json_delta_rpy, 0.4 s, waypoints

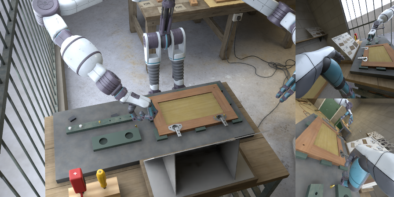R 631 -323 91, 32 10 -94, 39 89 23, 7, tips 24 38 133, 26 77 136, 8 54 93. L 712 318 190, -4 -42 -91, -55 76 -33, 119, tips 21 14 152, 30 -130 154, 6 -130 154. Base. Camera 1407 -522 1078, -67 18 -72, 26 96 0

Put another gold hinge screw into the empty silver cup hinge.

{"right": {"position": {"x": -0.4, "y": -27.9, "z": -2.0}, "rotation": {"roll": -7.1, "pitch": -8.0, "yaw": 23.5}, "thumb": {"thumb_x": 0.1, "thumb_y": 0.0, "thumb_z": 0.0}, "index": {"index_x": -0.6, "index_y": 0.1, "index_z": -0.3}, "middle": {"middle_x": 0.5, "middle_y": 0.0, "middle_z": 0.2}}, "left": {"position": {"x": 0.5, "y": 0.4, "z": 0.7}, "thumb": {"thumb_x": -0.1, "thumb_y": 0.0, "thumb_z": 0.0}, "index": {"index_x": 0.1, "index_y": 0.0, "index_z": 0.0}}, "base": {"forward": 0.0, "left": -0.1, "turn_left": 0.0}}
